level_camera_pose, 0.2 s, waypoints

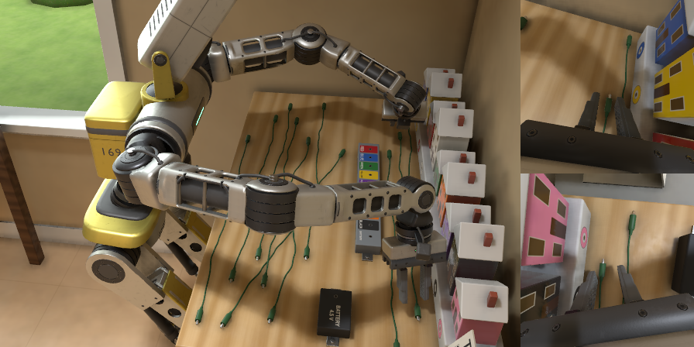R 287 898 771, 6 94 -34, -98 0 -20, 33. L 374 895 1389, 9 77 64, 99 0 -13, 25. Base. Camera 951, -1 61 79, 100 2 0
R572724443506594466402500480033 L593724597509577564599500487025 B500500500

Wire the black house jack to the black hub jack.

R574732443 L595732596509577563599500486025
